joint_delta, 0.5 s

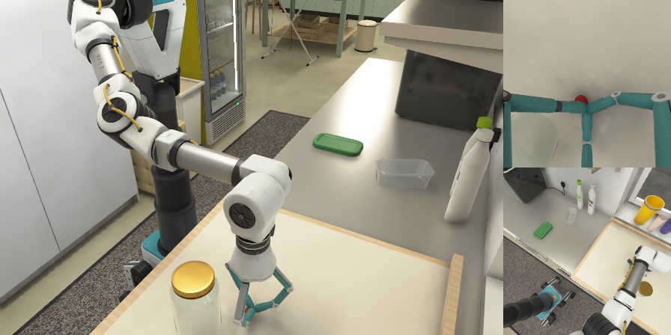R joints 58 29 -45 47 51 -89 23, 693 -424 12, 0 0 -100, 96 -28 0, 1, tips 0 -8 168, 5 3 168, -5 3 169. Torso joints 500. Base. Camera 992 -834 698, -50 68 -54, 81 59 -1

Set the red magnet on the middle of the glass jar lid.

R471516511551498492522527t500488500i512507499m488507499
